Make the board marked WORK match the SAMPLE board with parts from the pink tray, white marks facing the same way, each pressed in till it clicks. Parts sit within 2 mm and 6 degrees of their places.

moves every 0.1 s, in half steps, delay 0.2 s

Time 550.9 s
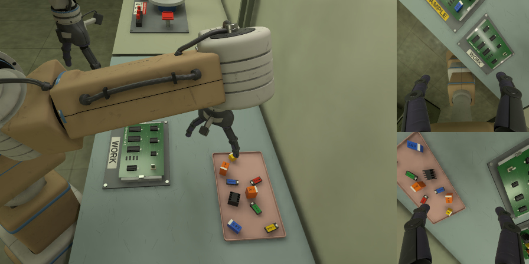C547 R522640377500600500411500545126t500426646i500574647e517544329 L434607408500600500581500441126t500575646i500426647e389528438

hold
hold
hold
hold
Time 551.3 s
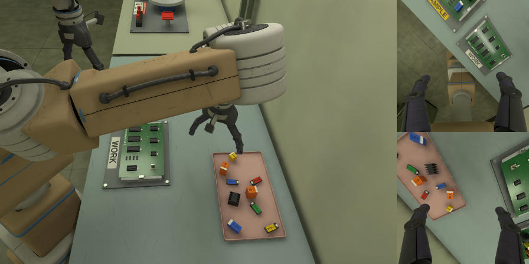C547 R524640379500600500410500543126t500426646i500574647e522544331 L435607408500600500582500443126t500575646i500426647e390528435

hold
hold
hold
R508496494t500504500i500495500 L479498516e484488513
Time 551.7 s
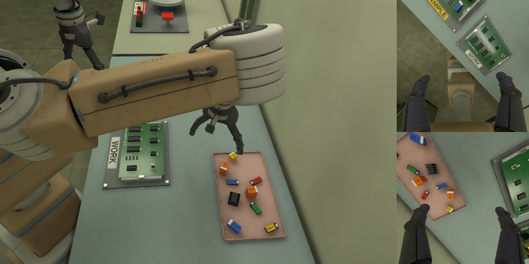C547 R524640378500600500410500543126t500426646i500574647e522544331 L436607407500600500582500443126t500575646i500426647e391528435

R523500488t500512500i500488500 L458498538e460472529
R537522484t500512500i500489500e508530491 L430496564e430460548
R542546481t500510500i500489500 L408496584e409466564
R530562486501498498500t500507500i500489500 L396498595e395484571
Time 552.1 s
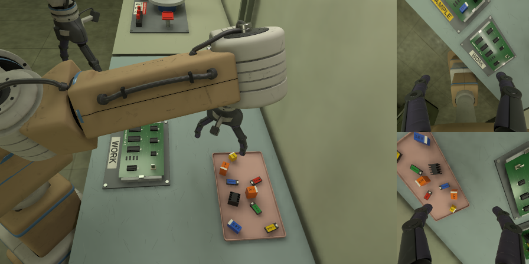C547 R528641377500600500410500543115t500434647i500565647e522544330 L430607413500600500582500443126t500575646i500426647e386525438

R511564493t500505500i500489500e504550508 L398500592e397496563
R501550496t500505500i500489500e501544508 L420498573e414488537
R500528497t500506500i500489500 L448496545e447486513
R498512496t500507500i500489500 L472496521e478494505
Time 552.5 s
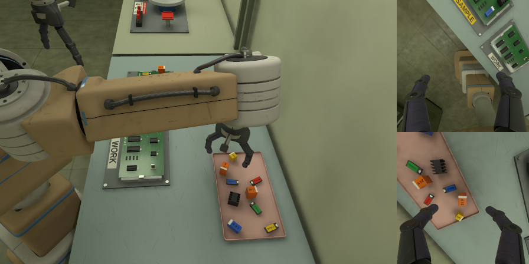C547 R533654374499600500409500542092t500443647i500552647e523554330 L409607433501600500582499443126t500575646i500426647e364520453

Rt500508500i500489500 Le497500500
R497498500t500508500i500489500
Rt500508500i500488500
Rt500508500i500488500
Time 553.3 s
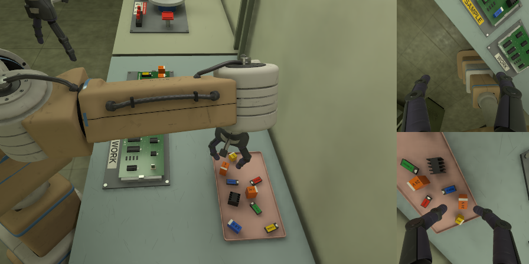C547 R534657374500600500409500542050t500462647i500528647e523557330 L404607437500600500582500443126t500575646i500426647e356518455

Rt500505499i500489498
Rt500503500i500499500
Rt500506499i500491498 L498498499
Rt500502501i500504501
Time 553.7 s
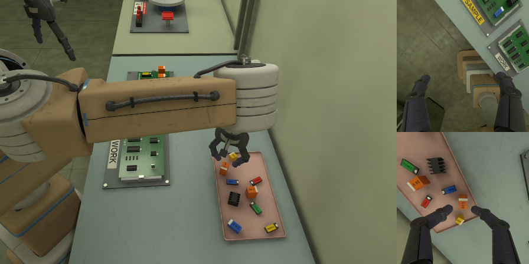C547 R534657374500600500409500542032t500473645i500521646e523557330 L404607437500600500582500443126t500575646i500426647e355518455

hold
hold
hold
R496510499498498499500
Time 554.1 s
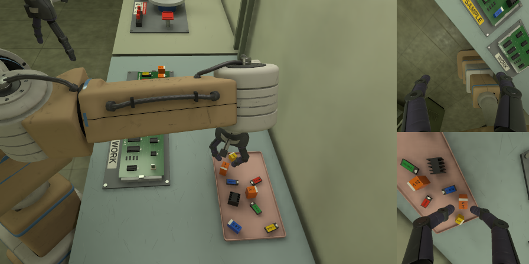C547 R534657374500600500409500542031t500475646i500523646e523557330 L404607437500600500582500443126t500575646i500426647e356518455

R494524500
R496528499500498500500
R496526499
R497516500
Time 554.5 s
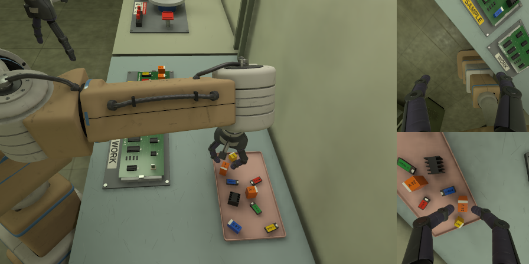C547 R533661374500600500409500541033t500475646i500524647e523558331 L404607437500600500582500443126t500575646i500426647e356518455

R497508500
hold
hold
Rt500505500i500495500
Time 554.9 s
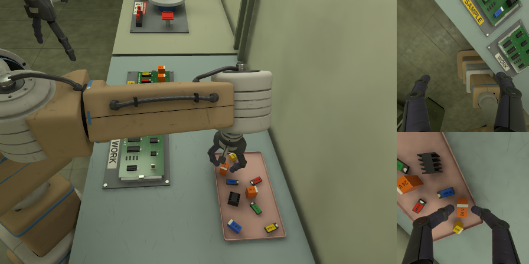C547 R533665374500600500409500541033t500475646i500524647e523561332 L404607437500600500582500443126t500575646i500426647e356518455

hold
Rt500505500i500495500
Rt500505500i500495500
Rt500505500i500495500
Rt500505500i500495500
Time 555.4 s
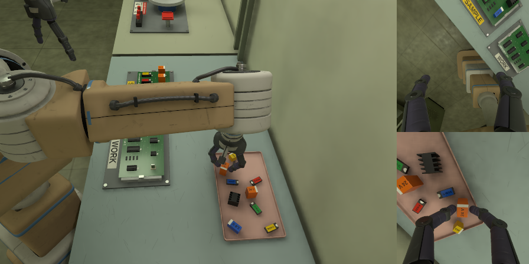C547 R533665374500600500409500541023t500480646i500520647e523561332 L404607437500600500582500443126t500575646i500426647e356518455

Rt500504498i500493497
Rt500513494i500480491
Rt500522489i500468483
Rt500524488i500466481
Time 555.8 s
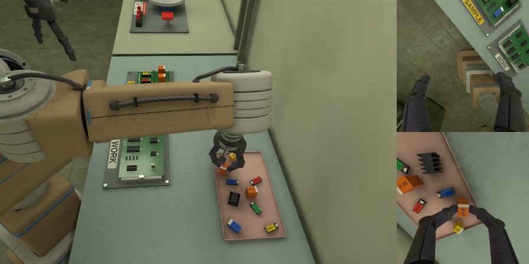C547 R533665374500600500409500541017t500483647i500517647e523561332 L404607437500600500582500443126t500575646i500426647e356518455

Rt500524488
L496498499
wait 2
R496480499
R493464502500498500500
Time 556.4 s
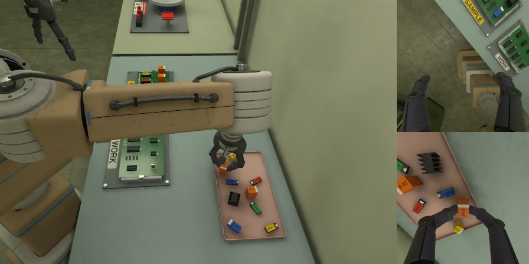C547 R533665374500600500409500541014t500485645i500516646e523561332 L404607437500600500582500443126t500575646i500426647e356518455

R476450513500482500500
R455444528498464499500
R435458542497442500500
R422480552499422502500
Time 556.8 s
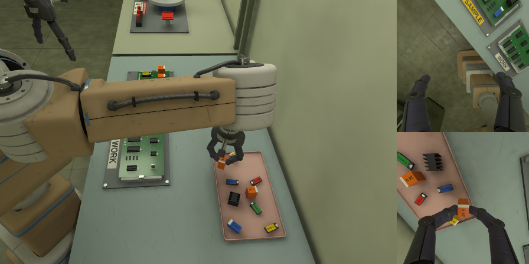C547 R530657377500600500405500532014t500485645i500516646e523558331 L404607437500600500582500443126t500575646i500426647e356518455

R415492557499412502500e476484572
R415496557499410502500
R414496558500410503500
R415498554500412503500
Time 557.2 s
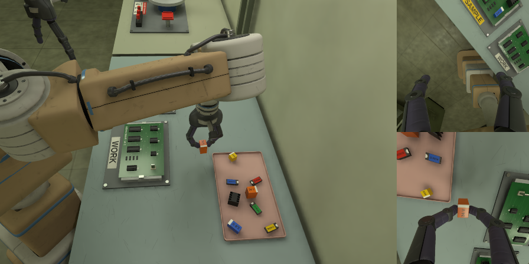C547 R514653388500600499403500474014t500485645i500516646e520553342 L404607437500600500582500443126t500575646i500426647e356518455

R415496554499414502500
R417496555499414502500
R414498558499410502500e437492578
R415500557500412500500e430492574
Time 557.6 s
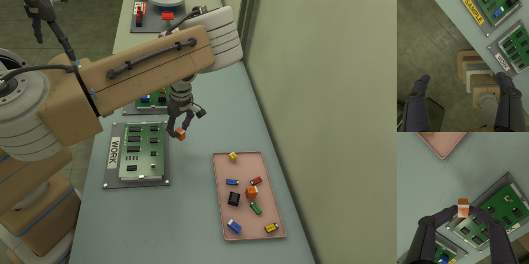C547 R496653401499600498440498420014t500485645i500516646e511551358 L404607437500600500582500443126t500575646i500426647e356518455

R422504552500422500500
R433508543500436500500e443518549
R453512528502462501500e461524530
R477516512502486501500e481520516
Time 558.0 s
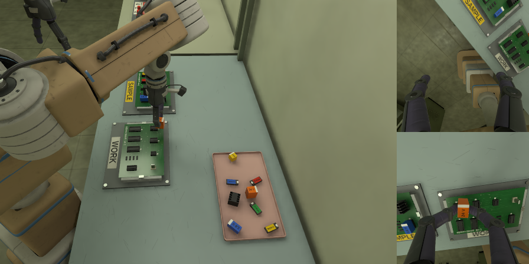C547 R479655413501600496497496400014t500485645i500516646e497550374 L404607437500600500582500443126t500575646i500426647e356518455

R496510502e493514505
R500502497
hold
hold
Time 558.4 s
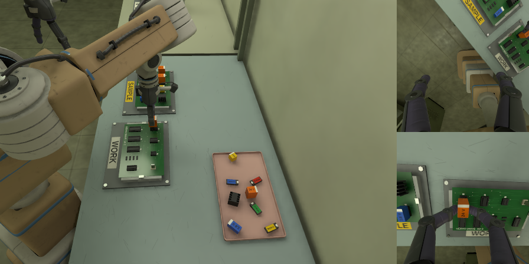C547 R474657416500600497509497400014t500485645i500516646e492554378 L404607437500600500582500443126t500575646i500426647e356518455

hold
hold
R501496498
R503498497
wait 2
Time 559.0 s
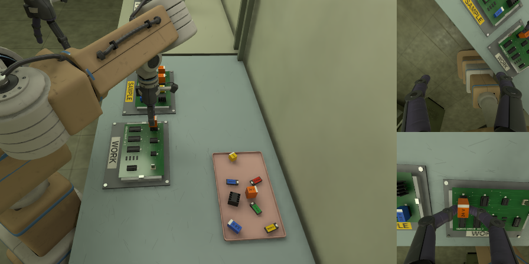C547 R475658416500600497509497400014t500485645i500516646e492554378 L404607437500600500582500443126t500575646i500426647e356517455

R500496497
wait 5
R498502496501498498500
R497506495
R497508495
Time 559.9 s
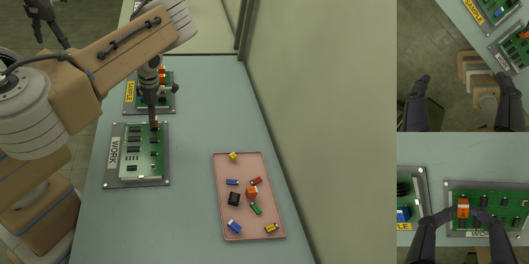C547 R475658416501600497509497400014t500485645i500516646e492554377 L404607437500600500582500443126t500575646i500426647e356517455

R500506497
R500510497
R500514497
R500514497
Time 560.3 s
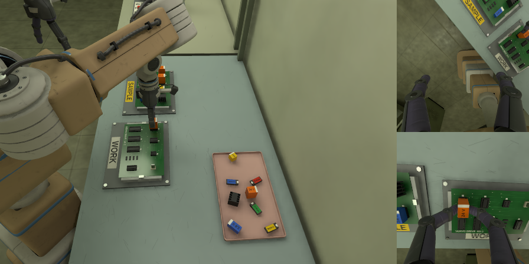C547 R475660415501600498509497400014t500485645i500516646e492555378 L404607437500600500582500443126t500575646i500426647e356517455

R500514497
R500512497
hold
hold
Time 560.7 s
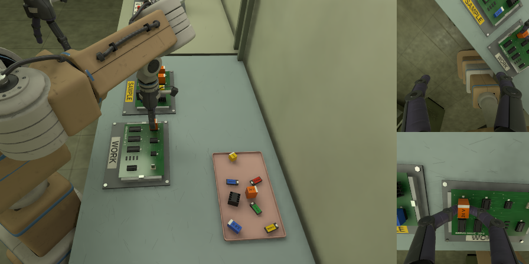C547 R475661415501600498509497400014t500485645i500516646e492557378 L404607437500600500582500443126t500575646i500426647e356518455

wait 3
R500502494
R500496494t500517493i500473488
Rt500506498i500490497
Rt500499500i500501500
Rt500497500i500503500
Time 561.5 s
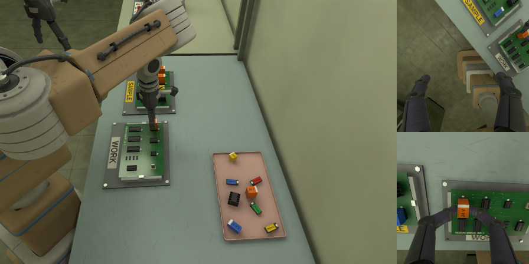C547 R475661415501600497510497400015t500484645i500516646e492556378 L404607438500600500582500443126t500575646i500426647e356518455

R500498497t500497500i500504500
Rt500498499
hold
Rt500498500i500502500
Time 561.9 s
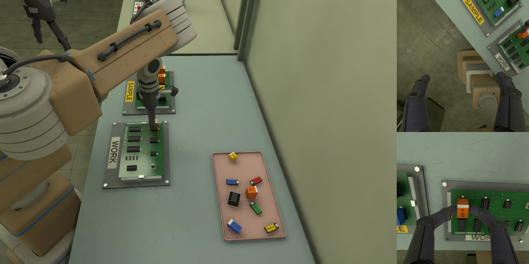C547 R475661415501600498509497400022t500481646i500519646e492556378 L404607437500600500582500443126t500575646i500426647e356517455

R497494497t500498501
R497482497t500498501i500502500
R504466495500502500500t500497500i500503500
R530454486500512500500t500497500
R559450474500524500500
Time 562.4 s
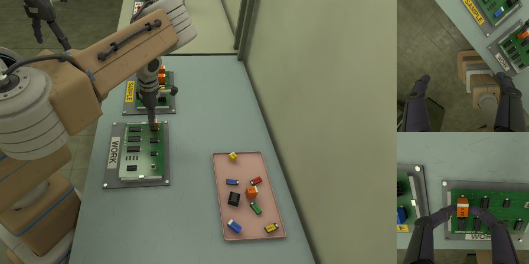C547 R475659415501600498509498400026t500478646i500521646e492555378 L404607437500600500582500443126t500575646i500426647e356517455

R588462461502538501500
R608482453502550501500
R615494448500556500500
R618496448501556498500
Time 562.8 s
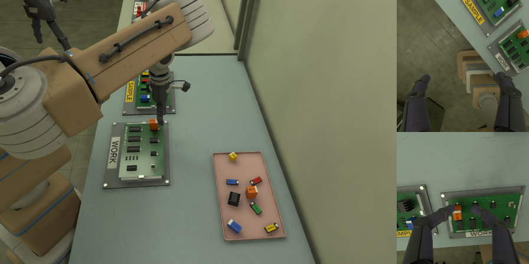C547 R487650410501600498492498400032t500476646i500524646e502549369 L404607437500600500582500443126t500575646i500426647e356517455

R616496449501556498500
R616498449501558498500
R615502448501556498500
R611504452501554498500
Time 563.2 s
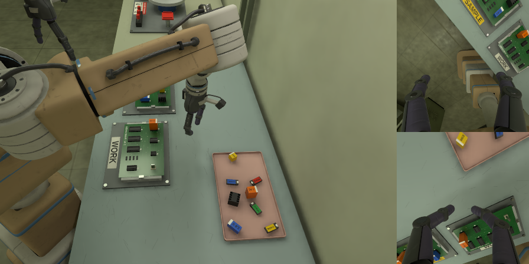C547 R512650400500600499451499413032t500476646i500524646e514550354 L404607437500600500582500443126t500575646i500426647e356518455

R592514460501544498500
R571522469500534497500
R541526480500520497500
R512522492
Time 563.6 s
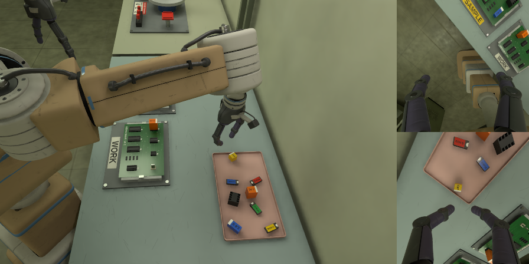C547 R536652390499600500422500438032t500476646i500524646e519554345 L404607437500600500582500443126t500575646i500426647e356517455

R500512497
hold
hold
hold
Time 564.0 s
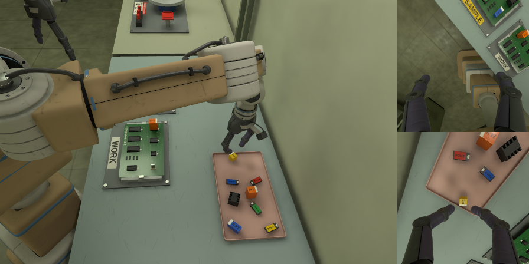C547 R542657387500600500416500445032t500476646i500524646e519558345 L404607437500600500582500443126t500575646i500426647e356518455

hold
hold
R493494502
hold
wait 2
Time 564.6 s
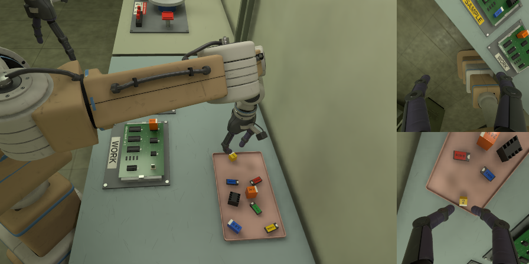C547 R542657387500600500417500445032t500476646i500524646e519558345 L404607437500600500582500443126t500575646i500426647e356517455

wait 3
R494518498500502500500
R494538498499504502500
R496542499500504500500
R496540499
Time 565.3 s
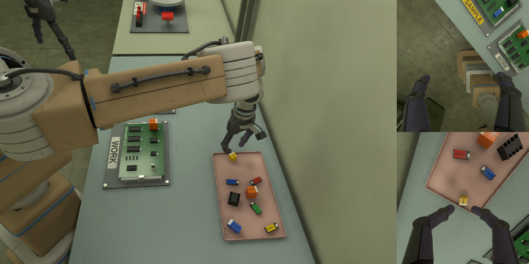C547 R542659387500600500416500445032t500476646i500524646e518559346 L404607437500600500582500443126t500575646i500426647e356517455

R496528499
R496514499
hold
hold
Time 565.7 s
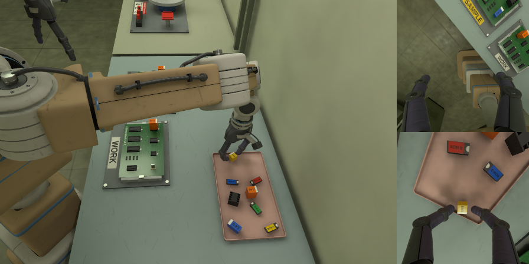C547 R541668387500600500415500447032t500476646i500524646e517566348 L404607437500600500582500443126t500575646i500426647e356517455

hold
Rt500504500i500496500
hold
Rt500504500i500496500
Rt500504500i500496500
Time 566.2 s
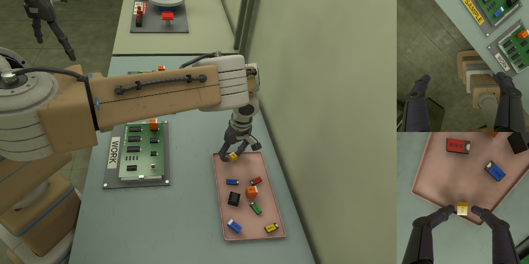C547 R541669387500600500415500447030t500476646i500523646e516566349 L404607437500600500582500443126t500575646i500426647e356517455

Rt500504500i500496500
Rt500504500i500496500
Rt500504500i500496500
Rt500501500i500499500
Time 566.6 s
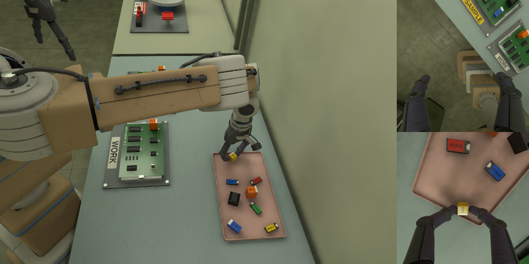C547 R541669387500600500415500447020t500482646i500518646e516566349 L404607437500600500582500443126t500575646i500426647e356517455

Rt500508497i500486495
Rt500517492i500473487
Rt500523488i500466481
hold
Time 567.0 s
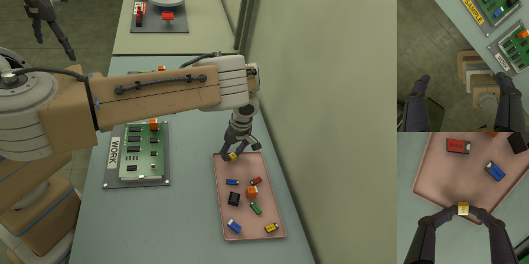C547 R541668387500600500415500447016t500484646i500517647e516566349 L404607437500600500582500443126t500575646i500426647e356517455

Rt500523488i500467481
Rt500523489
hold
R496494499
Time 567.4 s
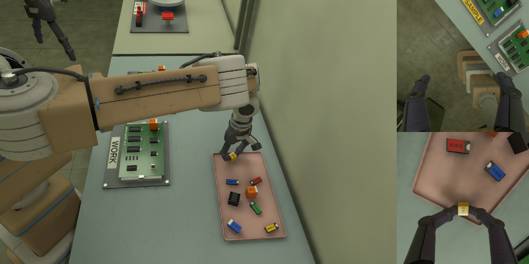C547 R541669387500600500415500447013t500485645i500515646e516566349 L404607437500600500582500443126t500575646i500426647e356517455

R496482499
R494464498500504500500
R477444499499526502500
R454434498499552502500
R430446499499572502500
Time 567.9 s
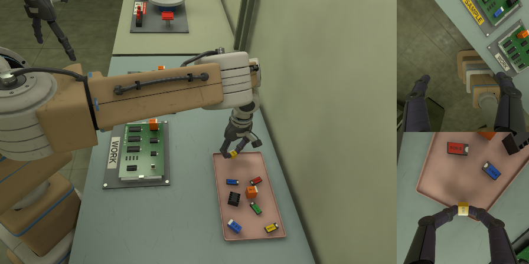C547 R541664387500600500413500450013t500485645i500515646e517564347 L404607437500600500582500443126t500575646i500426647e356517455

R412462499499584502500
R405480498499586502500
R399490499500588503500
R399496499499588504500
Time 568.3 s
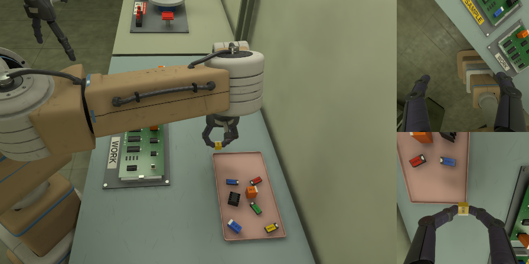C547 R526654388500600500400500502013t500485645i500515646e520559341 L404607437500600500582500443126t500575646i500426647e356518455

R401498500499588504500e493506520
R399498499500586503500e490500531
R399498499500586503500e487498534
R399502499500588503500e482504543
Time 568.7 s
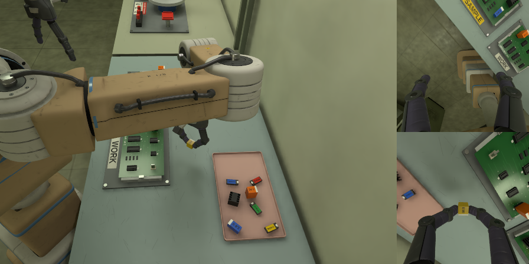C547 R505654388499600501422499563013t500485645i500515646e520561341 L404607437500600500582500443126t500575646i500426647e356518455

R405506498500584503500e478506547
R416516500500570503500e476514547
R430526499500554503500e476522540
R460528498500528503500e485526521
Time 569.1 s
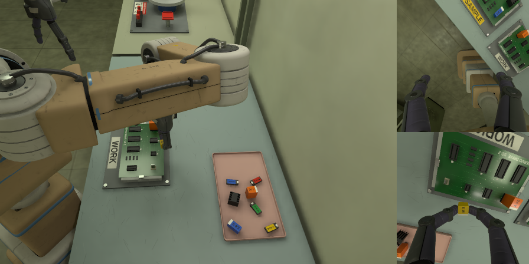C547 R484655388499600502474498596013t500485645i500515646e517562349 L404607437500600500582500443126t500575646i500426647e356518455

R486524498500510500500
R498512499
R500502497
hold
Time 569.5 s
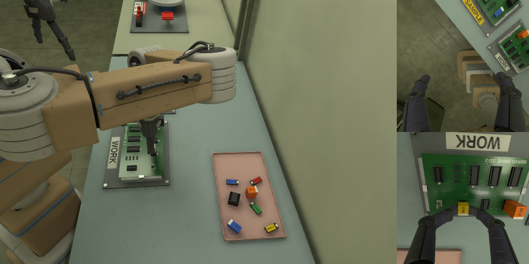C547 R477661388499600502492498600013t500485645i500515646e513567355 L404607437500600500582500443126t500575646i500426647e356518455

hold
hold
hold
hold
hold
R498498499
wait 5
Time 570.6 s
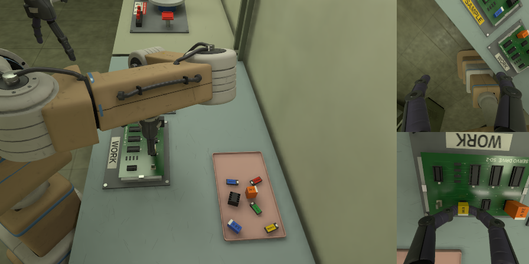C547 R477661388499600502492498600013t500485645i500515646e513567355 L404607437500600500582500443126t500575646i500426647e356518455

hold
R501502498502500501500
R503506500
R501508498
R498506499500498500500
R497508497
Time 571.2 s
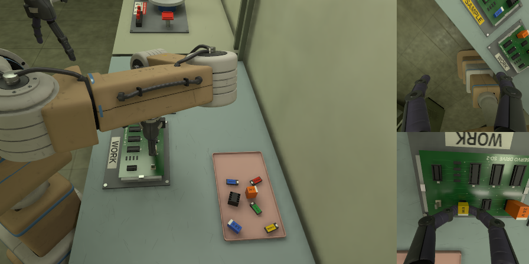C547 R478662388499600503492497600013t500485645i500515646e513568354 L404607437500600500582500443126t500575646i500426647e356518455

R497510497
R498510499
R498510499
hold
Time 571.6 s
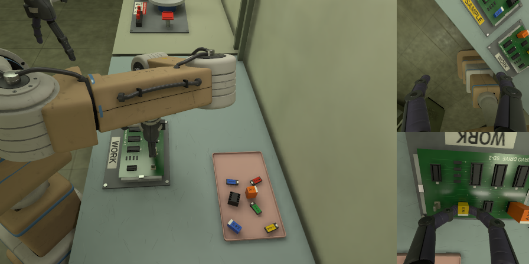C547 R478664388498600502491497600013t500485645i500515646e513569354 L404607437500600500582500443126t500575646i500426647e356518455

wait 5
R498502499
R500498500t500517492i500474488
R500498500t500506498i500491497
R500498497t500499500i500501500
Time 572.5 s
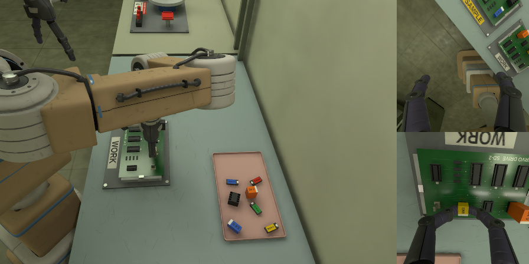C547 R478664388499600502491497600013t500485645i500515645e513569354 L404607437500600500582500443126t500575646i500426647e356518455

R500498497t500497500i500503500
Rt500496500i500503500
hold
Rt500499500
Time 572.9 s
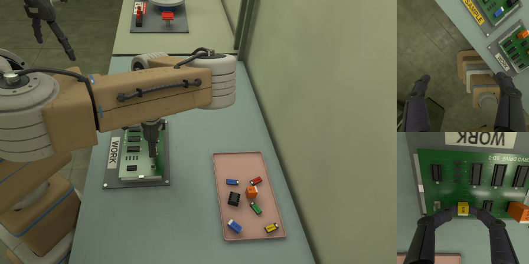C547 R478664388498600502491497600018t500483645i500517646e513569354 L404607437500600500582500443126t500575646i500426647e356518455

Rt500499500i500502500
R498494499t500498500i500502500
R498482499
R501468496500502500500t500498501i500502501
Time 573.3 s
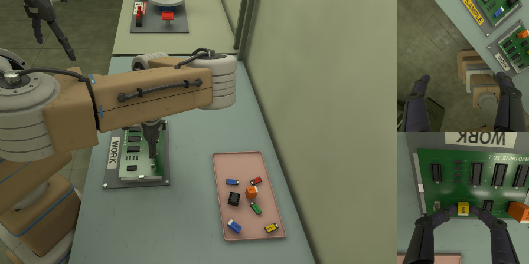C547 R478664388498600502491497600023t500480645i500520646e513569354 L404607437500600500582500443126t500575646i500426647e356518455

R518456479500506500500
R541450458500512500500
R563464435500524500500i500501500
R578484420497532500500
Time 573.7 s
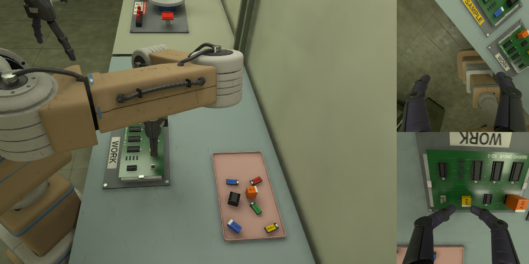C547 R481657385499600503494497600028t500477646i500522647e515565352 L404607437500600500582500443126t500575646i500426647e356518455

R588494412497536500500e531484382
R586496413497536500500
R585498415498534499500
R586498413498536499500
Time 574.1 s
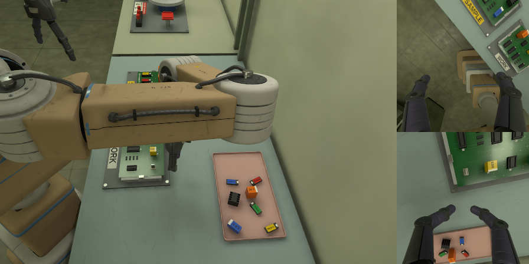C547 R498654368499600502518498598028t500477646i500522647e523561329 L404607437500600500582500443126t500575646i500426647e356518455

R586498410497536500500
R585498415497534500500
R584498416497534497500
R581500417497534497500
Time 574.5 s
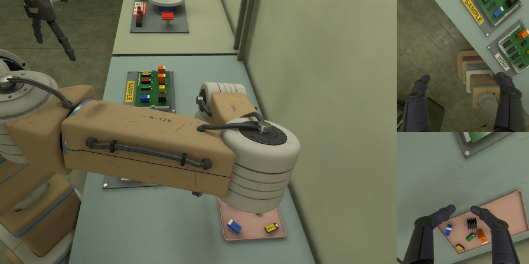C547 R518654349499600501543499590028t500477646i500522647e523560303 L404607437500600500582500443126t500575646i500426647e356518455

R567504431498526499500
R554506446498518499500
R534510466500510497500
R513512485500504497500
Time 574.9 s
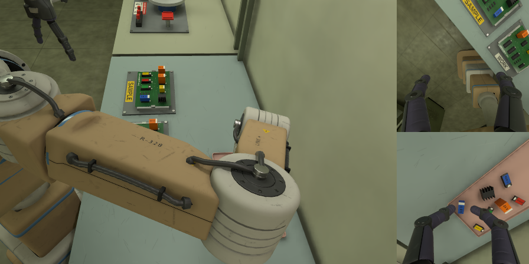C547 R535655332499600501562500578028t500477646i500522647e519560289 L404607437500600500582500443126t500575646i500426647e355518455

R502506494
R498500499
hold
hold
